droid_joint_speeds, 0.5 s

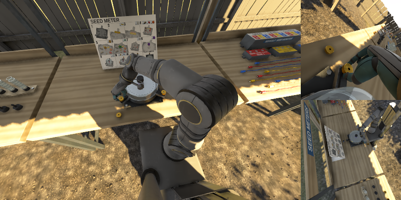R joints -57 1 -31 113 43 64 -98, 325 251 62, 0 3 -100, -24 97 3, 10, tips 9 24 104, 14 55 105, 5 38 52. Torso joints 412. Base. Head -10 58. Camera 7 147 519, 52 -9 -85, -17 -98 0

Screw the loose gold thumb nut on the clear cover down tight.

[0.00, -0.06, 0.03, 0.06, -0.04, -0.12, 0.15, 1.00, 0.005, 0.013, -0.017, 0.004, -0.014, -0.016, 0.000, 0.000, 0.002, 0.000, 0.000, 0.000, 0.000, 0.00, 0.00]
